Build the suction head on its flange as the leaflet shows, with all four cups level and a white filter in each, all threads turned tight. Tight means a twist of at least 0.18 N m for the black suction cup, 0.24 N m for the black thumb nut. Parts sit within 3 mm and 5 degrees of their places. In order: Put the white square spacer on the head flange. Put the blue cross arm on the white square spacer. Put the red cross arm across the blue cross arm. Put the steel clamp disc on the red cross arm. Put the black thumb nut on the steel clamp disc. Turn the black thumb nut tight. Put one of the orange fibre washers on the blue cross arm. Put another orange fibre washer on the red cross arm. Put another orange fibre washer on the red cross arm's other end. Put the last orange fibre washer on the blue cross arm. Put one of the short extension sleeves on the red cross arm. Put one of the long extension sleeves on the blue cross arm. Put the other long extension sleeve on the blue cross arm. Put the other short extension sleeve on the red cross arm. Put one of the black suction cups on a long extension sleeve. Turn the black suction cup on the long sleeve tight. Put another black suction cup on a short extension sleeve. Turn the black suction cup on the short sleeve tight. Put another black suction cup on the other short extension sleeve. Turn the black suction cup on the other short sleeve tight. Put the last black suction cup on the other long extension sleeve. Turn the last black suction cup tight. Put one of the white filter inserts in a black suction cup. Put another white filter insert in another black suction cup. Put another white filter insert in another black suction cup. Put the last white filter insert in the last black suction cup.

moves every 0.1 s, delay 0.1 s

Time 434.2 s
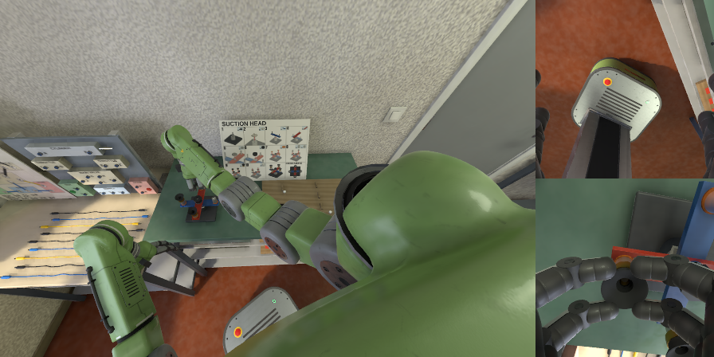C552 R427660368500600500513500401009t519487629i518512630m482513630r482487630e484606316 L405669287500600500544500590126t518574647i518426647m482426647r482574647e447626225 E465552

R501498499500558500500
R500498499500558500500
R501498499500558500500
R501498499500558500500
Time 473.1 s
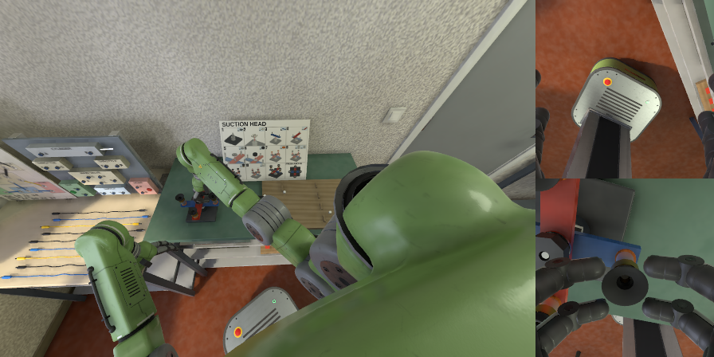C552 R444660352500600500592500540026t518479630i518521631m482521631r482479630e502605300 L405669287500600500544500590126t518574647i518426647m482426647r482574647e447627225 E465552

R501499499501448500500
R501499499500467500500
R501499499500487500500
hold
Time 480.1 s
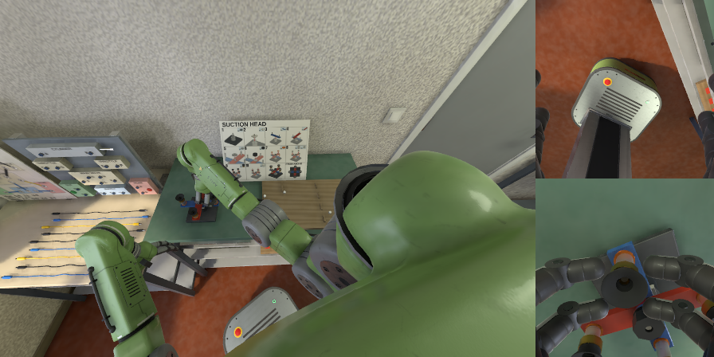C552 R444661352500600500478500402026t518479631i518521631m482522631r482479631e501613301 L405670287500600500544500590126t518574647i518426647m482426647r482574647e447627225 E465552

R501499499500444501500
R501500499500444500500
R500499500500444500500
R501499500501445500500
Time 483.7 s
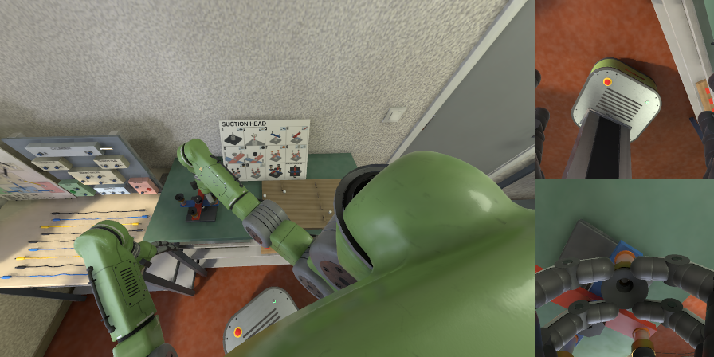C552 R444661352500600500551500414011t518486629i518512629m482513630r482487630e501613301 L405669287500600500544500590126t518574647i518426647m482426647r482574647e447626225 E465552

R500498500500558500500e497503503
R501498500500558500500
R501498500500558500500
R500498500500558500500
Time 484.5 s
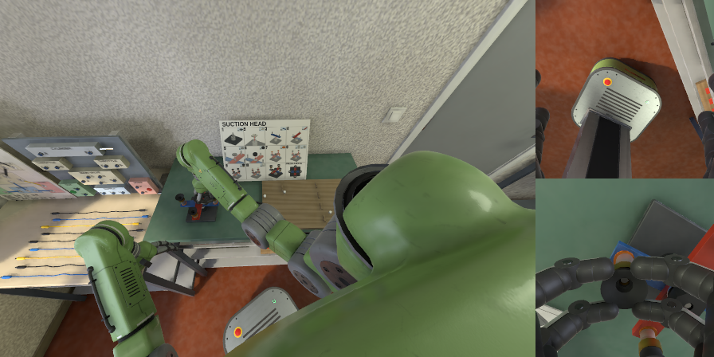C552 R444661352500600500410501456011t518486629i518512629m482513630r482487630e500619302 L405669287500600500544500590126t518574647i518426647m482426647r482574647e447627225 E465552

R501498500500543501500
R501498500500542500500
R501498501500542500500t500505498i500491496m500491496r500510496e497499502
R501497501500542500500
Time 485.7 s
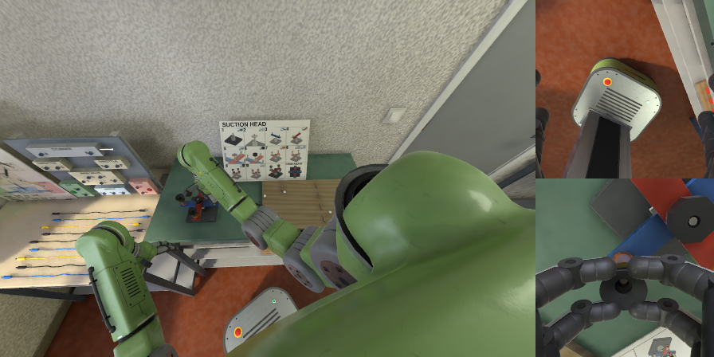C552 R444662352500600500422500563006t518488630i518510630m482510630r482489630e499624303 L405670287500600500544500590126t518574647i518426647m482426647r482574647e447627225 E465552

hold
Rt500503498i500495497m500495497r500506497
Rt500501500i500499500m500499500r500501500
Rt500499500i500501500m500501500r500499500
Rt500498500i500501500m500501500r500499500
Rt500498499i500502499m500502499r500499499
Rt500497500i500503500m500503500r500498500
Rt500492500i500510500m500510500r500491500
Rt500491500i500512500m500510500r500490500
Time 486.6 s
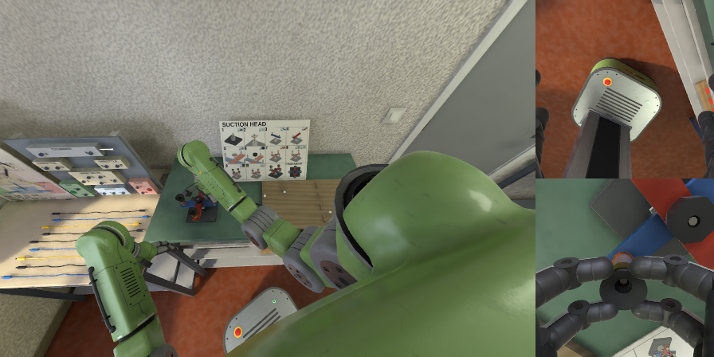C552 R444662352500600500422500563012t519484630i518512630m482513630r482487630e499624303 L405670287500600500544500590126t518574647i518426647m482426647r482574647e447627225 E465552

Rt500495500i500511500m500507500r500491500
Rt500501500i500503500m500502500r500497500
R501498499i500499500r500501500
R502493499i500497500m500499500
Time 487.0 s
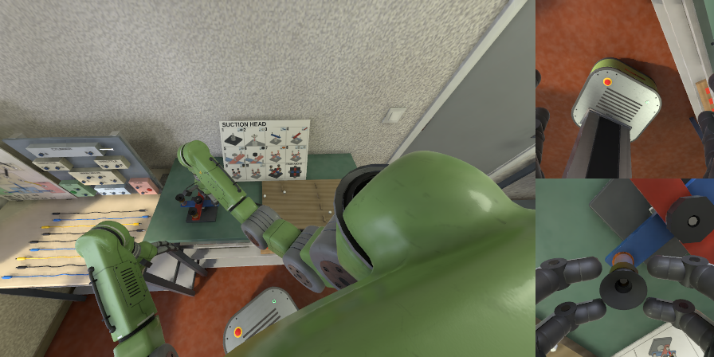C552 R444662352500600500422500563030t519477630i518524630m482522631r482477630e499624303 L405670287500600500544500590126t518574647i518426647m482426647r482574647e447627225 E465552

R505486500t500504500m500498500
R517483502t500499500i500500501m500499500
R532485503t500501499i500497499m500497499r500503499
R545490504t500499500i500498500m500499500r500501500
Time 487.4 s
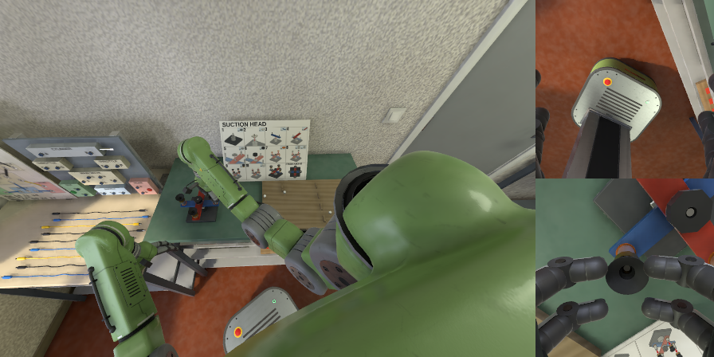C552 R447657352500600500423500563025t519481630i518521630m482521630r482479630e500622303 L405670287500600500544500590126t518574647i518426647m482426647r482574647e447627225 E465552

R553494506m500499500
R557499507t500502500i500496499m500496499r500504499
R557502507t500500501i500500501m500500501r500500501
R557503507t500502499i500497499m500497499r500503499
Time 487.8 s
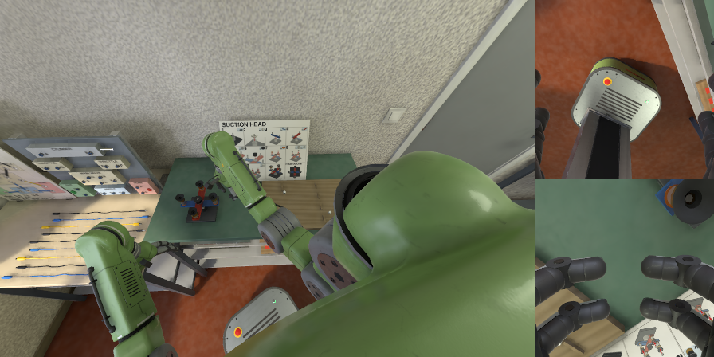C552 R467654355499600500422499563022t519480630i518519630m482519630r482481630e512620299 L405670287500600500544500590126t518574647i518426647m482426647r482574647e447627225 E465552

R557504507t500501501i500500501m500500501r500501501
R556505506t500501499i500497499m500497499r500502499
R556505506t500501501i500500501m500500501r500500501
R557505506
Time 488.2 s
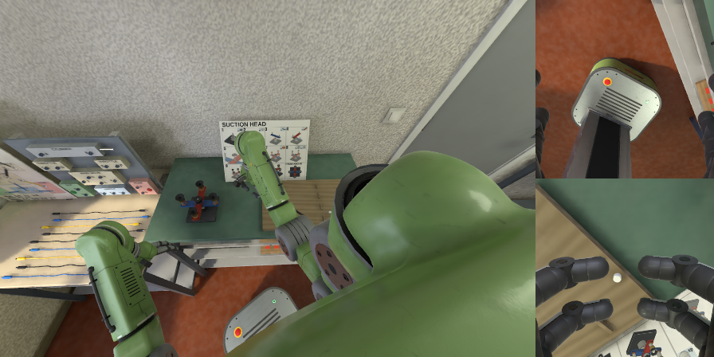C552 R490656358499600500423499563019t519482630i518517630m482517630r482483630e523622294 L405670287500600500544500590126t518574647i518426647m482426647r482574647e447627225 E465552

R557505507500501499500
R557506507m500501500
R556506506
R556505506
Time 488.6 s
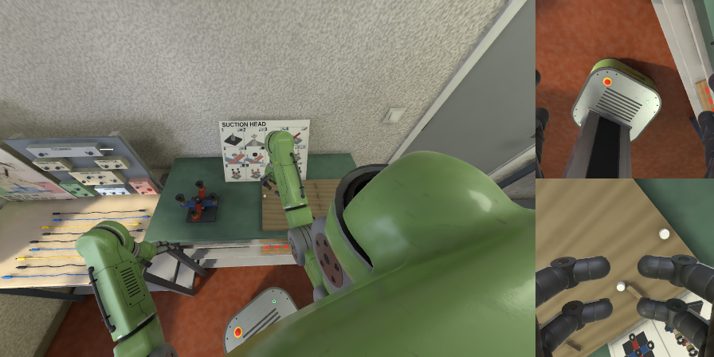C552 R513658361499600500423499564018t519483631i518517631m482517631r482482631e530623291 L405670287500600500544500590126t518574647i518426647m482426647r482574647e447627225 E465552

R556505506
R556505507
R556505506
R556505506
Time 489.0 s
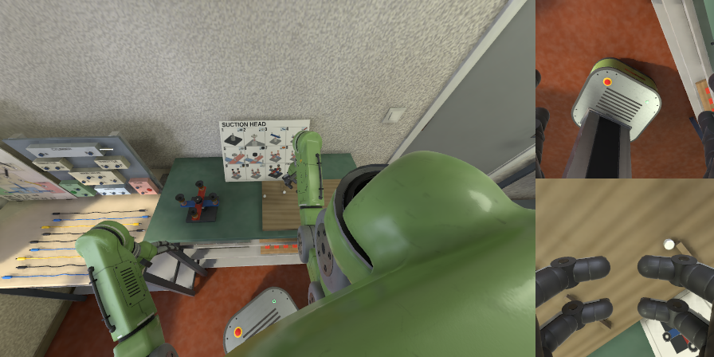C552 R536660364499600500423499564018t519483631i518517631m482517631r482482631e536623291 L405670287500600500544500590126t518574647i518426647m482426647r482574647e447627225 E465552

R556504506
R556505506
R556505507
R556505507
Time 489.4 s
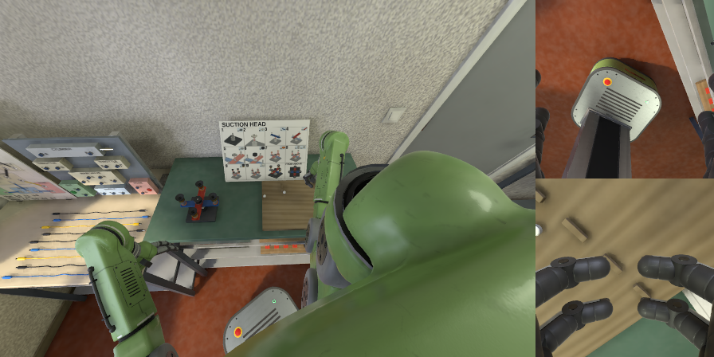C552 R559663367499600500423499564018t519483631i518517631m482517631r482482631e542623296 L405670287500600500544500590126t518574647i518426647m482426647r482574647e447627225 E465552

R556504506
R556504506
R556505506
R556505506
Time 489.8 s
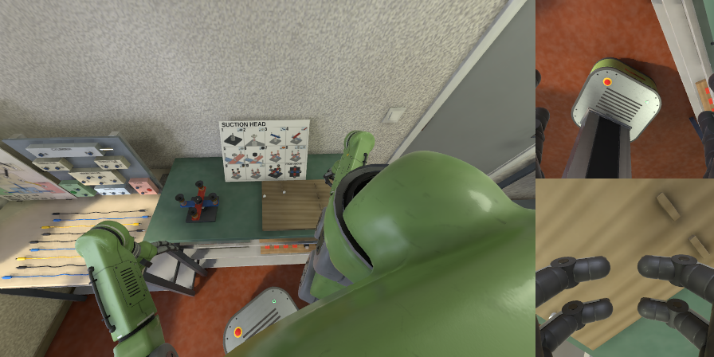C552 R582665370499600499423500564018t519483631i518517631m482517631r482482631e551622303 L405670287500600500544500590126t518574647i518426647m482426647r482574647e446627225 E465552

R556506506
R555507506
R551508506
R541509505
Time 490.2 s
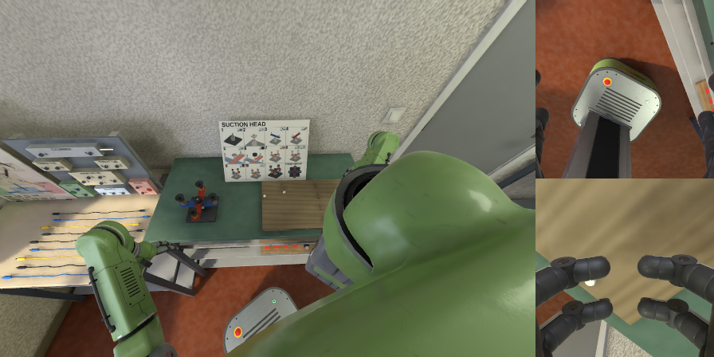C552 R605668373499600499423500564018t519483631i518517631m482517631r482482631e563618310 L405669287500600500544500590126t518574647i518426647m482426647r482574647e446627225 E465552

R528509503
R514505501
R505501500501501499500
Re498478498
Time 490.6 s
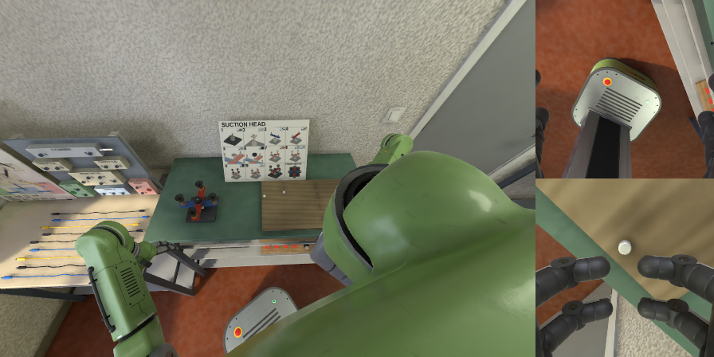C552 R617672374499600499423500564018t519483631i518517631m482517631r482482631e570616314 L405669287500600500544500590126t518574647i518426647m482426647r482574647e446627225 E465552

hold
hold
Re498477498
R499499499
R499500499
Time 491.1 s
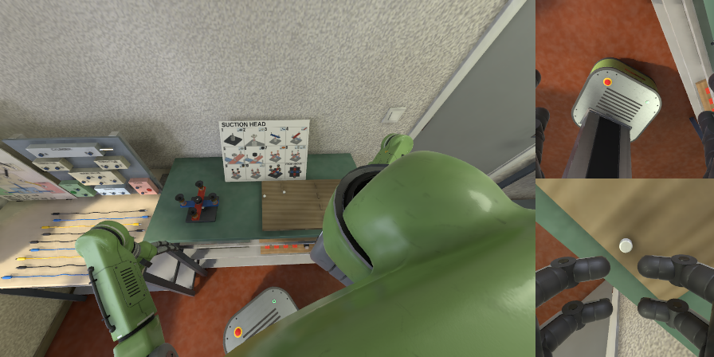C552 R618672375500600500424500564018t519483631i518517631m482517631r482482631e570616314 L405669287500600500544500590126t518574647i518426647m482426647r482574647e446627225 E465552

hold
hold
hold
R499505499
R499512499
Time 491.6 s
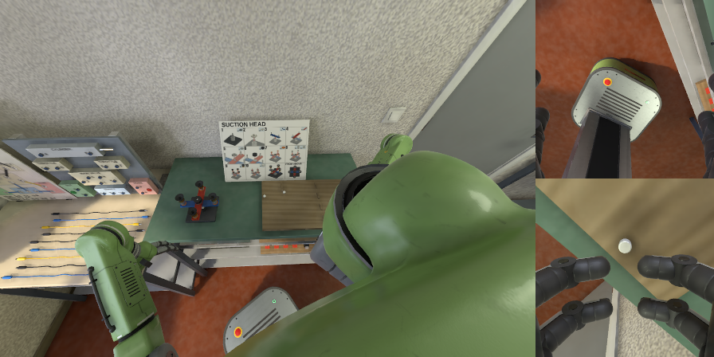C552 R618672375500600500424500564018t519483631i518517631m482517631r482482631e570616314 L405670287500600500544500590126t518574647i518426647m482426647r482574647e446627225 E465552

R499514499
R500512499
R500511498
R500511498
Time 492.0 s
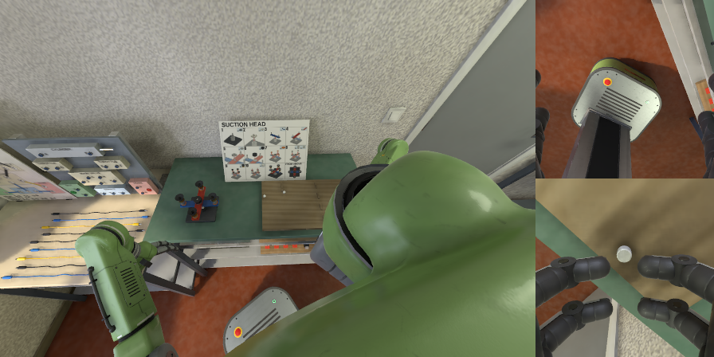C552 R617678375500600500424500564018t519483631i518517631m482517631r482482631e570618314 L405669287500600500544500590126t518574647i518426647m482426647r482574647e446627225 E465552

R500509498
R500506499
hold
R499500499
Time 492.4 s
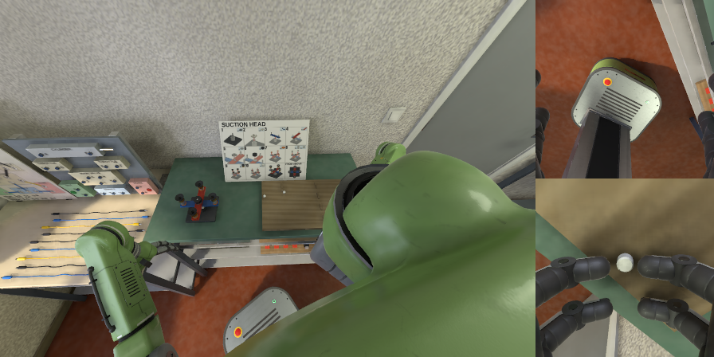C552 R618682375500600500424500564018t519483631i518517631m482517631r482482631e570619314 L405669287500600500544500590126t518574647i518426647m482426647r482574647e446627225 E465552

hold
Rt500505500i500495500m500495500r500505500
hold
Rt500505500i500494500m500495500r500505500
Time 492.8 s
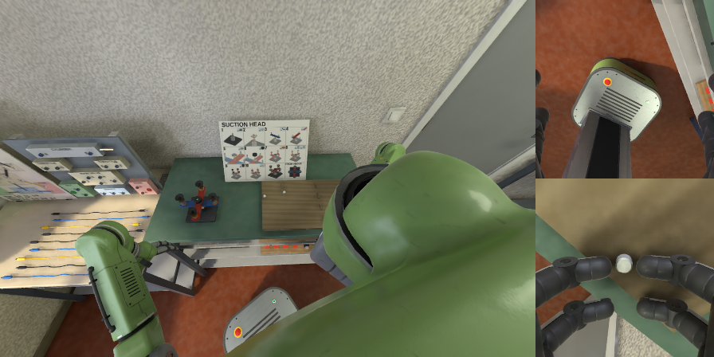C552 R617682375500600500424500564014t519485631i518515631m482515631r482485631e570619314 L405670287500600500544500590126t518574647i518426647m482426647r482574647e446627225 E465552

Rt500504500i500494500m500495500r500505500
Ri500494500m500495500r500505500
Rt500498499i500500499m500495500r500505500
Rm500495500r500505500
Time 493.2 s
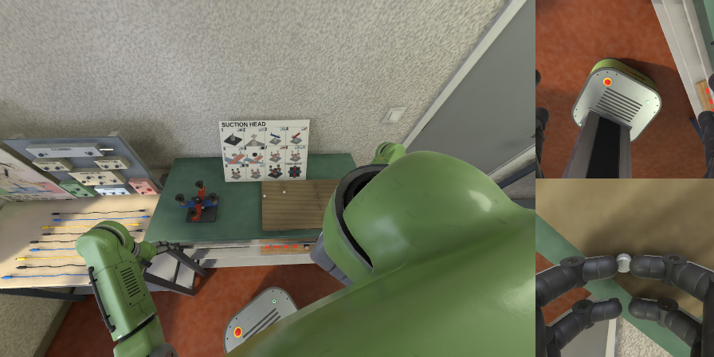C552 R617682375500600500424500564007t519488632i518511632m482509631r482490631e570619314 L405670287500600500544500590126t518574647i518426647m482426647r482574647e446627225 E465552

Rt500501499i500497498m500499499r500501499
Rt500504499i500494498m500497498r500503498
Rt500505498i500492497m500496497r500504497
Ri500493497
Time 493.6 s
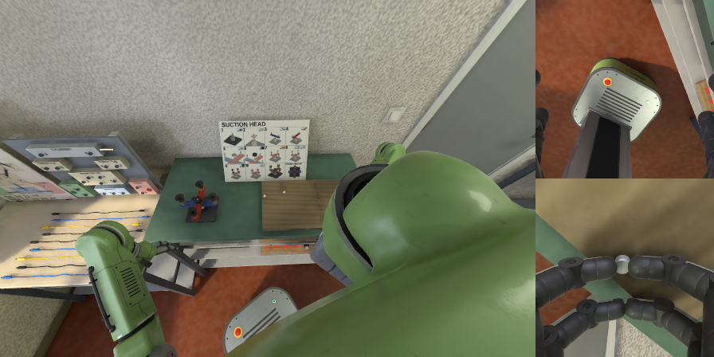C552 R617682375500600500424500564007t519488631i518510631m482507630r482493630e570619314 L405669287500600500544500590126t518574647i518426647m482426647r482574647e446627225 E465552

Rt500505497i500492496
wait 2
R500497499
R500493499
R498487498
R494483498
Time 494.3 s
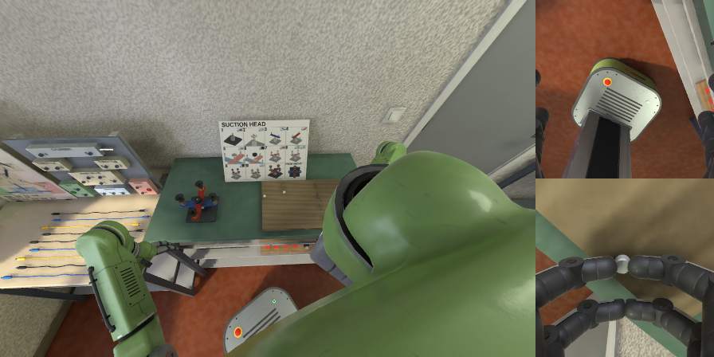C552 R617680375500600500424500564006t519488631i518510631m482506630r482494630e570619314 L405669287500600500544500590126t518574647i518426647m482426647r482574647e446627225 E465552

R480481497
R466480496
R454483494
R448486493
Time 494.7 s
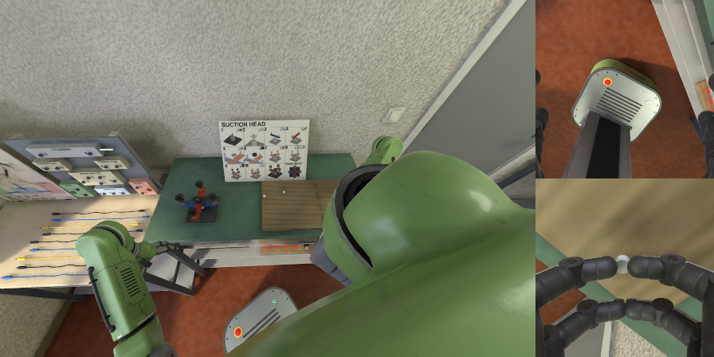C552 R608673374500600501424500565006t519488631i518510631m482506630r482494630e565620312 L405669287500600500544500590126t518574647i518426647m482426647r482574647e446627225 E465552

R445489493
R445490493
R445491494
R445492494
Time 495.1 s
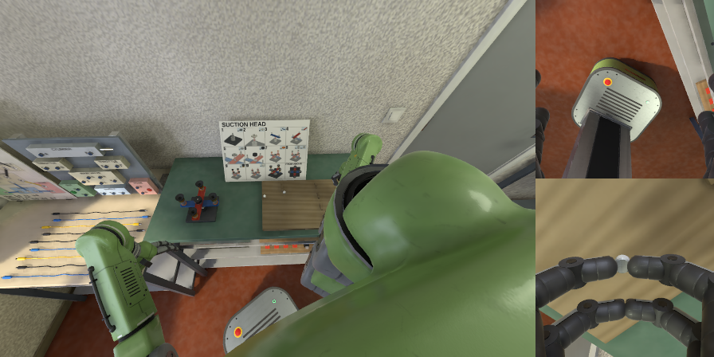C552 R586668372501600501424500565006t519488631i518510631m482506630r482494630e554624305 L405670287500600500544500590126t518574647i518426647m482426647r482574647e446627225 E465552

R445493493
R445493493
R444494493
R444494493
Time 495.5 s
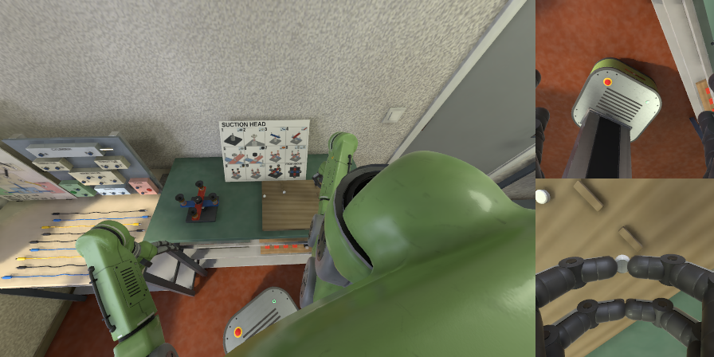C552 R563665369501600501424500564006t519488631i518510631m482506630r482494630e544626299 L405670287500600500544500590126t518574647i518426647m482426647r482574647e446627225 E465552

R444494493
R445494494
R445494494
R445494494
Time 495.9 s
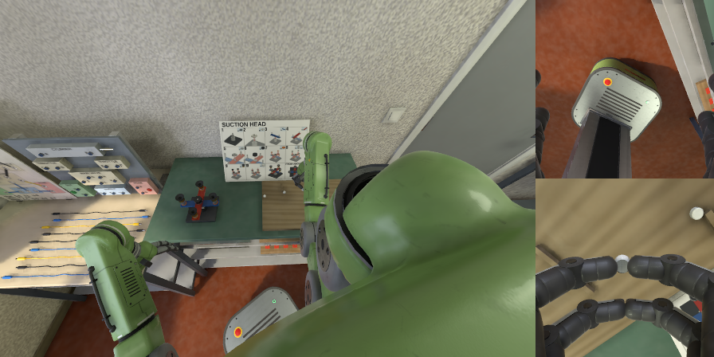C552 R541663367501600500424500565006t519488631i518510631m482506630r482494630e537626294 L405670287500600500544500590126t518574647i518426647m482426647r482574647e447627225 E465552

R445494493
R445494493
R445493493
R445493493
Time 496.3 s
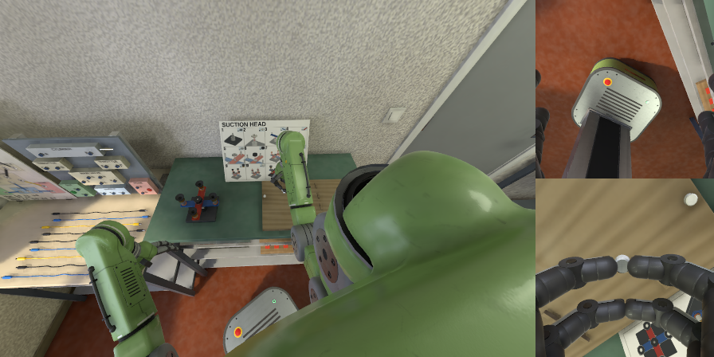C552 R518661364501600500424500565006t519488631i518510631m482506630r482494630e532626293 L405670287500600500544500590126t518574647i518426647m482426647r482574647e447627225 E465552

R445494493
R445494494
R445493494
R445493493
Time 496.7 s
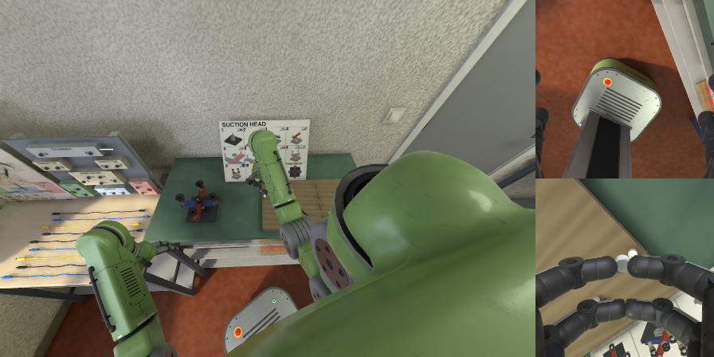C552 R495658362501600500424501565006t519488631i518510631m482506630r482494630e525624296 L405670287500600500544500590126t518574647i518426647m482426647r482574647e447627225 E465552

R446493493
R446493493
R446493494
R446494494
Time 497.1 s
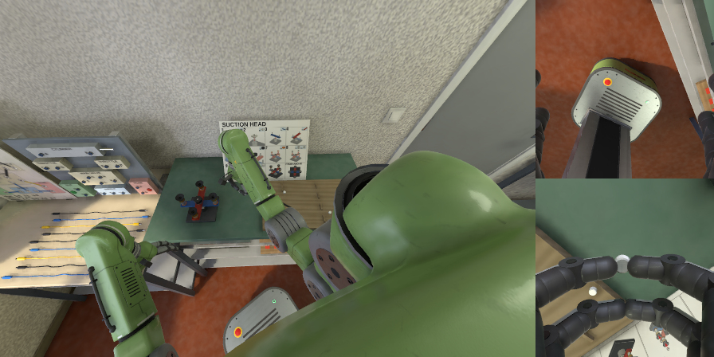C552 R472656359501600500424501564006t519488631i518510631m482506630r482494630e515621300 L405670287500600500544500590126t518574647i518426647m482426647r482574647e447627225 E465552

R446494494
R445494493
R445493494
R446494494
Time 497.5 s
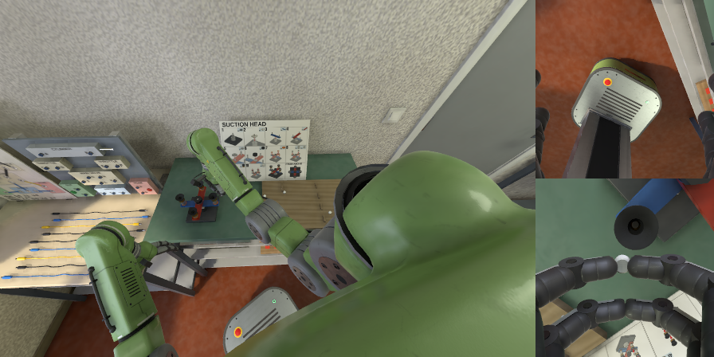C552 R449654357501600499424501565006t519488631i518510631m482506630r482494630e502619305 L405670287500600500544500590126t518574647i518426647m482426647r482574647e447627225 E465552

R446495494
R447497494
R447499494
R451501494501499501500
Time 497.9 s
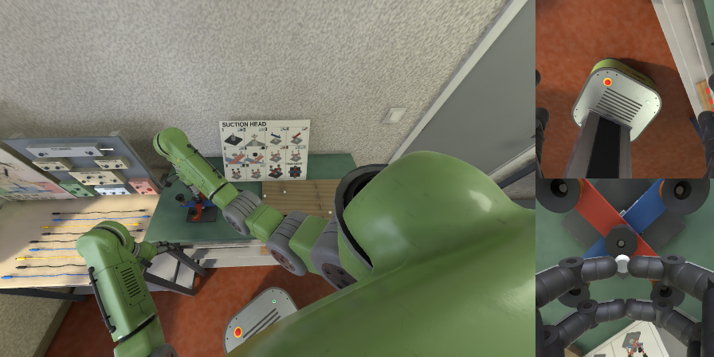C552 R427653355501600499424501564006t519488631i518510631m482506630r482494630e487614309 L405670287500600500544500590126t518574647i518426647m482426647r482574647e447627225 E465552

R463505496
R477508498
R491506499
hold
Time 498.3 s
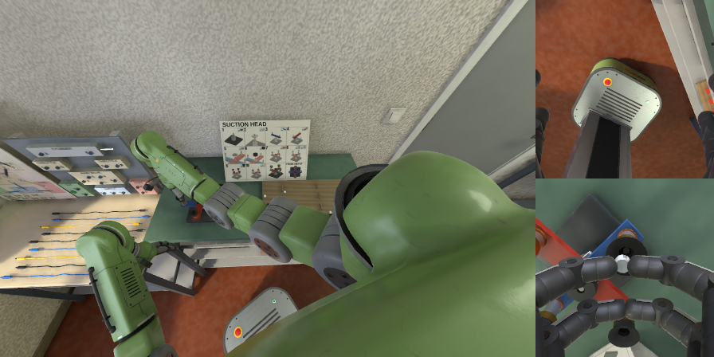C552 R413656353502600500423501564006t519488631i518510631m482506630r482494630e476606310 L406670287500600500544500590126t518574647i518426647m482426647r482574647e448627225 E465552

Rt500504498i500493496
Rt500503498i500495497m500499499r500501499
hold
R501500500
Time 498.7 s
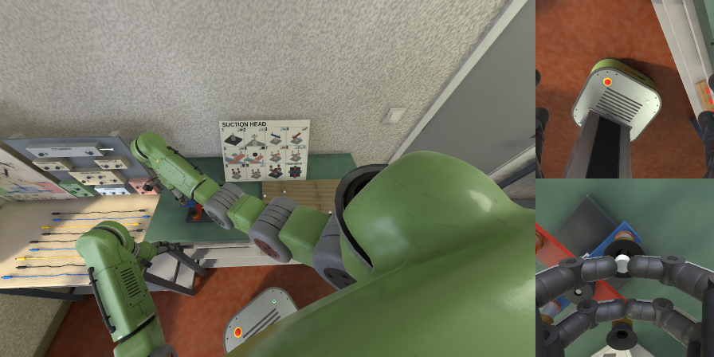C552 R413656353500600500423500564006t519488631i518510631m482506630r482493630e476606310 L405670287500600500544500590126t518574647i518426647m482426647r482574647e447627225 E465552

R501501500
R502503501
R502505502
R502505501
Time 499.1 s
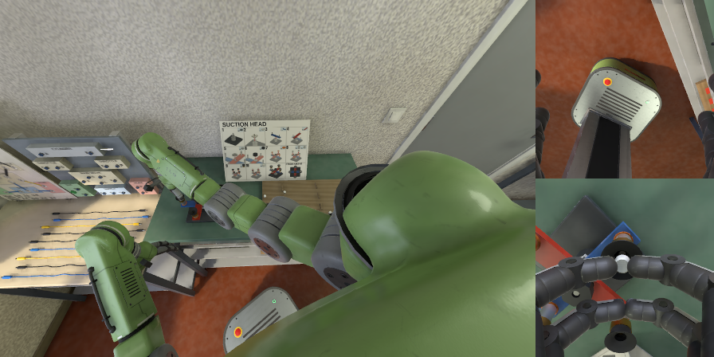C552 R413657353500600500423500564006t519488631i518510631m482507629r482493630e476607310 L405670287500600500544500590126t518574647i518426647m482426647r482574647e447627225 E465552

R502504500
R502503499
R501502499
hold
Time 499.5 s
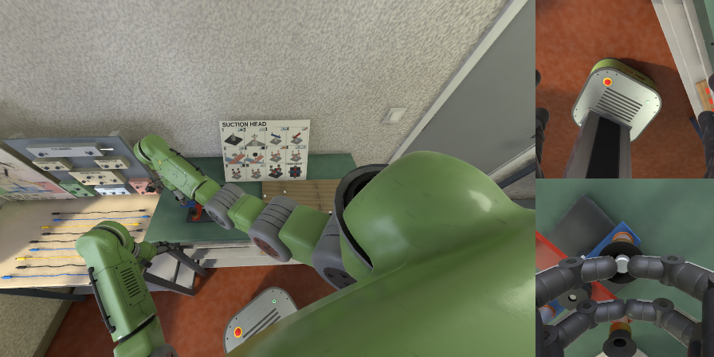C552 R413659354500600500423500564006t519488631i518510631m482507629r482493630e476607310 L405670287500600500544500590126t518574647i518426647m482426647r482574647e447627225 E465552

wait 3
R502499500
R503499500
hold
hold
